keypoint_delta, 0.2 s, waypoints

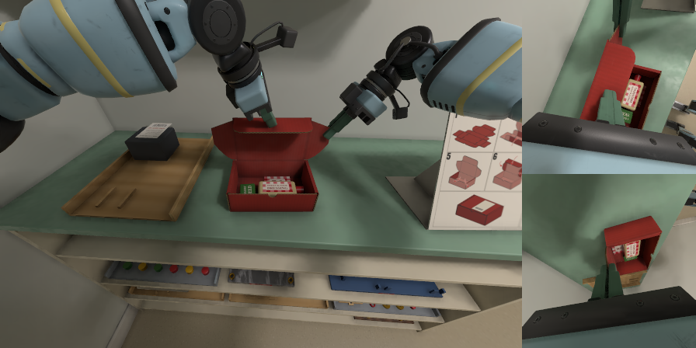R 175 222 424, -57 82 2, -4 0 -100, 2. L 22 171 383, 40 84 36, 13 34 -93, 0. Base. Camera 380, 0 65 76, 100 0 0

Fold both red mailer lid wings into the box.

R501501501500500503499500494 L501471506498502499498502499 B500500500
